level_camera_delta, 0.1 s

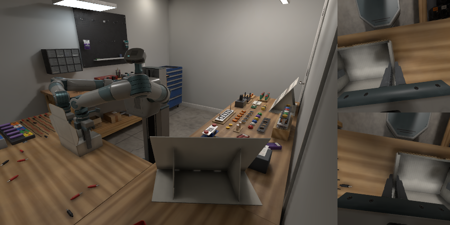R -630 534 983, -1 100 -1, 80 1 -60, 9. L -462 528 859, 0 100 0, 80 0 -60, 9. Base. Camera 569, 0 36 93, 100 1 0

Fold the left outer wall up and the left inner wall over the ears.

R501502500501500498519 L499505498501500499496 B500500500
